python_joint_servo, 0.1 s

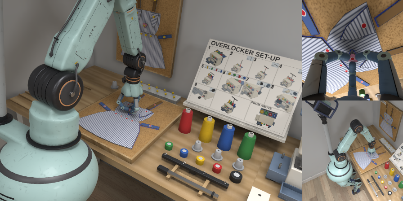R joints 3 25 126 2 21 57, 366 -18 14, -1 0 -100, 48 -88 -1, 15, tips 0 -15 132, 14 8 132, -14 7 132. Torso joints 262. Base. Camera -525 -574 668, 78 40 -49, 50 -86 9
arm.servo_j([0.048, 0.436, 2.191, 0.026, 0.373, 1.001])
arm.gripper.move(0.015)
arm.move_thumb(0.000, -0.015, 0.132)
arm.move_index(0.014, 0.008, 0.132)
arm.move_middle(-0.014, 0.007, 0.132)
torso.move(0.262)
base.move(0.000, 0.000, 0.000)

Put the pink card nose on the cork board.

arm.servo_j([0.047, 0.440, 2.192, 0.022, 0.368, 1.006])
arm.gripper.move(0.001)
arm.move_thumb(0.000, -0.013, 0.130)
arm.move_index(0.010, 0.005, 0.129)
arm.move_middle(-0.010, 0.005, 0.129)
